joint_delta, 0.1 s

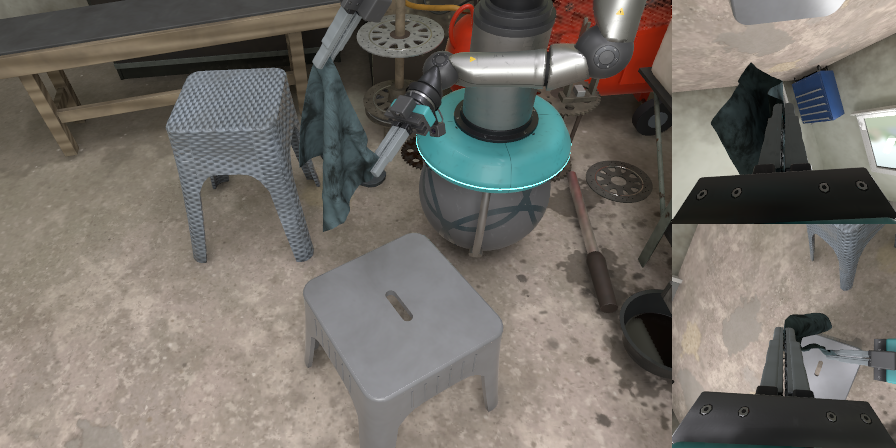R joints 96 15 -102 94 68 -99 1, 474 -61 750, 38 -39 -84, -89 10 -45, 2. L joints 11 12 -63 90 -51 -65 72, 434 2 537, 91 6 -40, 2 98 20, 2. Torso joints 20. Camera 962 473 1158, -45 -51 -73, -69 72 -8

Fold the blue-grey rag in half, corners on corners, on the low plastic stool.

R495521505556498515542498 L507586490577573513405498
